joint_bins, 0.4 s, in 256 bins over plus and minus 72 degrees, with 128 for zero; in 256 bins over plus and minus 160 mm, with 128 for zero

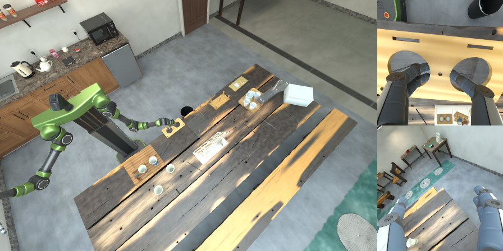R joints 58 71 87 78 -95 107, 579 -657 825, 84 -20 -51, -42 -83 -37, 126, tips 0 -75 146, 12 74 147, -12 74 147. L joints 53 10 96 -24 -70 -142, 357 653 168, 4 5 -100, 1 100 5, 33, tips 0 25 145, 12 -26 146, -12 -26 146. Torso joints 731. Base. Camera 1203 352 1850, -39 24 -89, 62 78 -6

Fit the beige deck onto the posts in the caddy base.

128 128 128 128 128 128 255 128 128 128 128 128 128 128 128 128 128 128 128 128 128 128 38 128 128 128 128 128 128 128 128 128 128 128 234 128
